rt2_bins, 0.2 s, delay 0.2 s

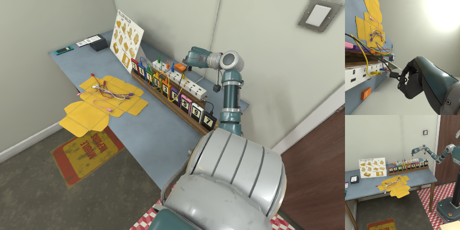R 365 -667 1078, 56 -62 -55, 82 52 24, 0, tips 19 40 106, 20 49 106, 7 45 63, -10 43 56, -22 42 51. Base. Head -58 52. Camera 90 -70 1506, 33 -52 -79, -85 -53 0

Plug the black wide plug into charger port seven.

0 128 128 128 128 128 128 255 128 128 128 128 128 128 128 128 128 128 128 128 128 128 128 128 128 128 128 128
